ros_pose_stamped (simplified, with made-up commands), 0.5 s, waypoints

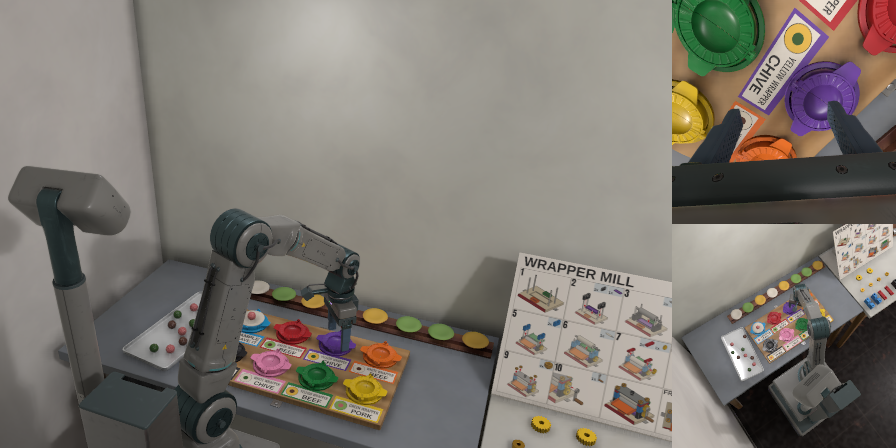R 450 -165 89, 0 0 -100, 76 65 0, 81. Base. Camera -743 -559 1071, 84 29 -46, 34 -94 3
pose: {position: {x: 0.4503, y: -0.1646, z: 0.0887}, orientation: {x: -0.416, y: -0.909, z: 0.001, w: 0.002}}
gripper: {position: 0.0810}
base: {forward: 0.0000, left: 0.0000, turn_left: 0.000}

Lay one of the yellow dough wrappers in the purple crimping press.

pose: {position: {x: 0.6495, y: -0.2068, z: 0.0713}, orientation: {x: -0.421, y: -0.907, z: 0.002, w: 0.000}}
